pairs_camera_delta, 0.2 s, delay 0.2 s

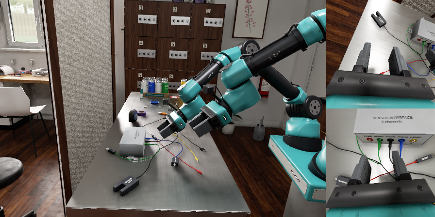R -4 103 983, -80 61 1, -22 -30 93, 46. L 109 63 720, -82 58 2, -20 -32 93, 40. Camera 479, 4 -95 -30

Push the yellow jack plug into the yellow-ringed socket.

R: position x=+28 y=+4 z=-15 rotation rx=+0.3 ry=-16.4 rz=-4.1 | L: position x=+0 y=+0 z=+0
